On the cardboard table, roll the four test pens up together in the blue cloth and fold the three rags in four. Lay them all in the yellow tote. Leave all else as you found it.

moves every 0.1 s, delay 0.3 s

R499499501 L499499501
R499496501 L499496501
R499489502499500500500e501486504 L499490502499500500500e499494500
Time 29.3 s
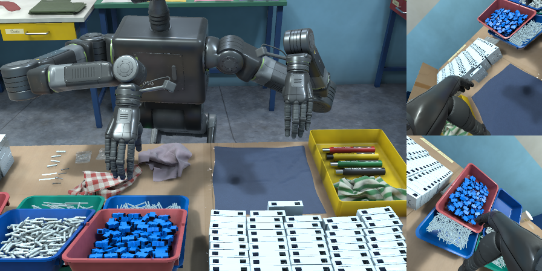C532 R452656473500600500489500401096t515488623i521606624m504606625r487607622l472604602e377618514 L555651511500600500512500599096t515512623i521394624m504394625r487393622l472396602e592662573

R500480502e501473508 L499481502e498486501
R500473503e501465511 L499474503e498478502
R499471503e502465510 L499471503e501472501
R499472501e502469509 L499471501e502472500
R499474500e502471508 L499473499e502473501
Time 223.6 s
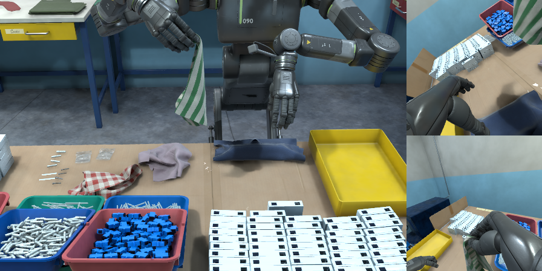C532 R490591511572570501518483403000t515540625i521551626m503548625r487547622l472548610e422602595 L548663537488599500499500600094t515508624i521399626m504399625r487398622l473402606e631627571

L489527512500500494500
L494518508
hold
hold
hold
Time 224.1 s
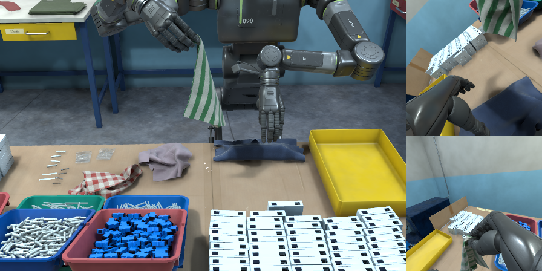C532 R490591511572570501518483403000t515540625i521551626m503548625r487547622l472548610e422602595 L542679542500600500499500600094t515508624i521399626m504399625r487398622l473402606e622633570

hold
L500499501
hold
hold
hold
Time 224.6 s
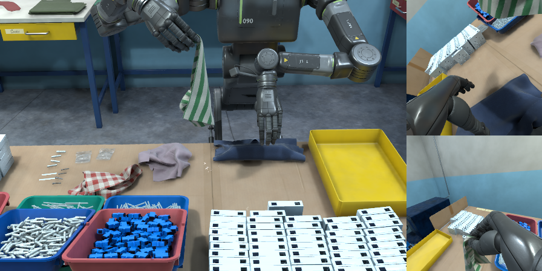C532 R490591511572570501519483403000t515540625i521551626m503548625r487547622l472548610e422602595 L542679542500600500499500600094t515508624i521399626m504399625r487398622l473402606e622633570

hold
hold
hold
hold
hold
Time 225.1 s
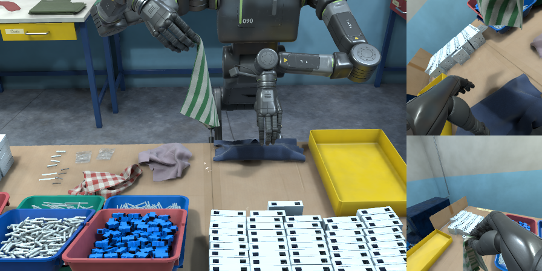C532 R490591511572570501519483403000t515540625i521551626m503548625r487547622l472548610e422602595 L542679542500600500499500600094t515508624i521399626m504399625r487398622l473402606e622633570

hold
hold
hold
hold
hold
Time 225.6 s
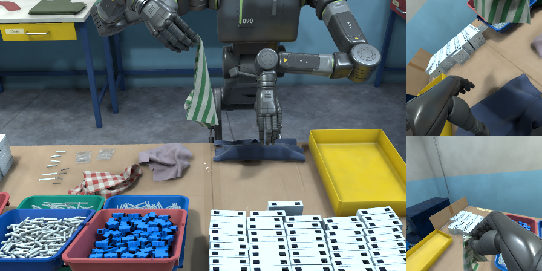C532 R490591511572570501519483403000t515540625i521551626m503548625r487547622l472548610e422602595 L542679542500600500499500600094t515508624i521399626m504399625r487398622l473402606e622633570

hold
hold
hold
hold
hold
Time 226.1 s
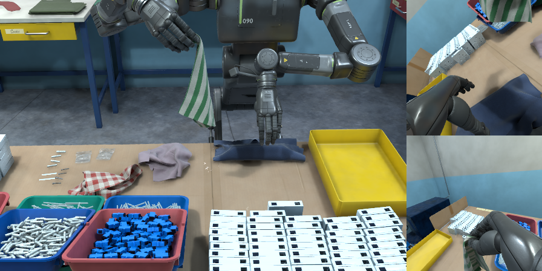C532 R490591511572570501519483403000t515540625i521551626m503548625r487547622l472548610e422602595 L542679542500600500499500600094t515508624i521399626m504399625r487398622l473402606e622633570

hold
hold
hold
hold
hold
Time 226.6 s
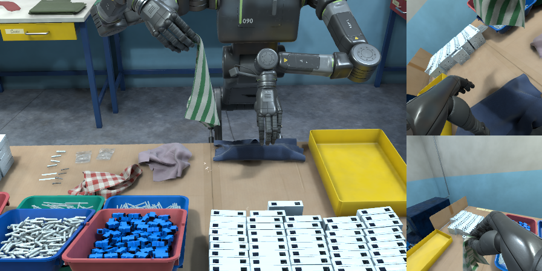C532 R490591511572570501519483403000t515540625i521551626m503548625r487547622l472548610e422602595 L542679542500600500499500600094t515508624i521399626m504399625r487398622l473402606e622633570

hold
hold
hold
hold
hold
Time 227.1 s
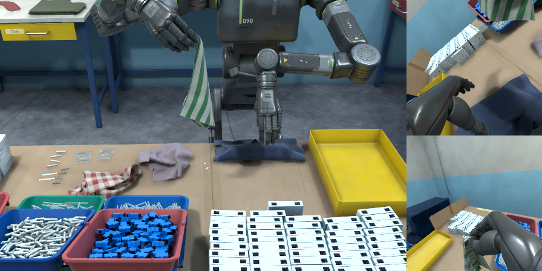C532 R490591511572570501519483403000t515540625i521551626m503548625r487547622l472548610e422602595 L542679542500600500499500600094t515508624i521399626m504399625r487398622l473402606e622633570

hold
hold
hold
hold
hold
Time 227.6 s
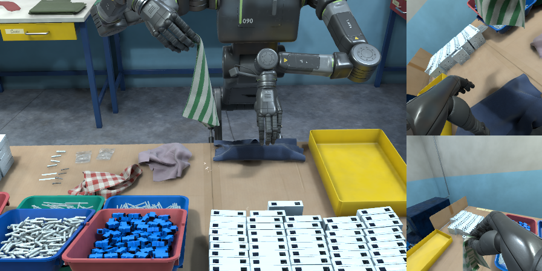C532 R490591511572570501519483403000t515540625i521551626m503548625r487547622l472548610e422602595 L542679542500600500499500600094t515508624i521399626m504399625r487398622l473402606e622633570

hold
hold
hold
hold
hold
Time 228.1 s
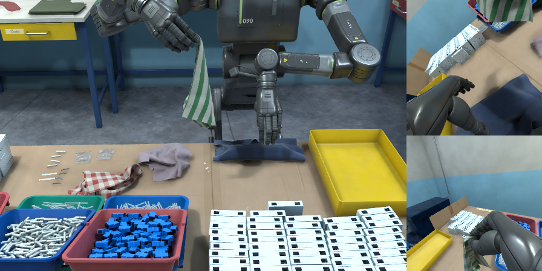C532 R490591511572570501519483403000t515540625i521551626m503548625r487547622l472548610e422602595 L542679542500600500499500600094t515508624i521399626m504399625r487398622l473402606e622633570

hold
hold
L500506501
L500513500
L500518501
